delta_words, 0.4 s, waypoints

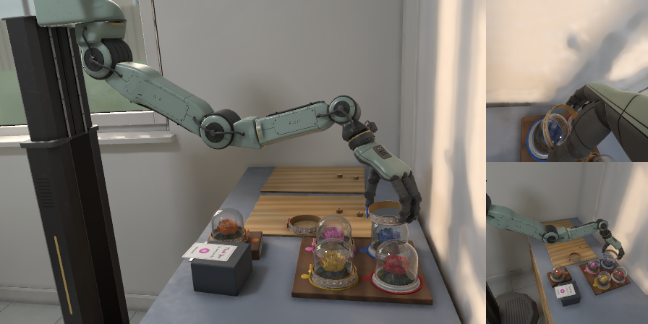R 329 415 978, -1 100 1, 61 1 -79, 99, tips 20 -3 149, 27 115 150, 5 116 150, -16 111 145. Base. Camera 550, -2 27 96, 100 8 0

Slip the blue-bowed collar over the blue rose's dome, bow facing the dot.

R right 1 down 15 tipaway 0 close 1t500500500i500500500m500500500r500500500 B500500500
